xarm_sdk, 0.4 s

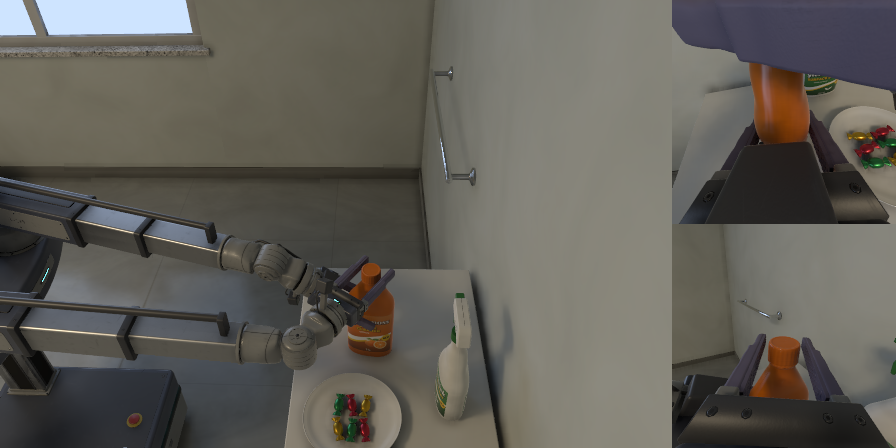R 946 -32 241, 57 82 0, 82 -57 -1, 52. L 936 -47 122, 86 -12 -50, -14 -99 0, 59. Camera 935 -823 1065, -6 75 -66, 100 5 -3
right.set_servo_cartesian([945.9, -32.3, 240.6, -56.6, -89.6, -68.4])
right.set_gripper_position(557)
left.set_servo_cartesian([936.4, -46.8, 121.5, -179.9, -60.1, -7.8])
left.set_gripper_position(628)

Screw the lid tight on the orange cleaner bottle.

right.set_servo_cartesian([940.4, -29.8, 240.9, -0.9, -89.6, -105.7])
left.set_servo_cartesian([935.7, -46.7, 121.8, -179.9, -59.9, -7.9])
left.set_gripper_position(526)
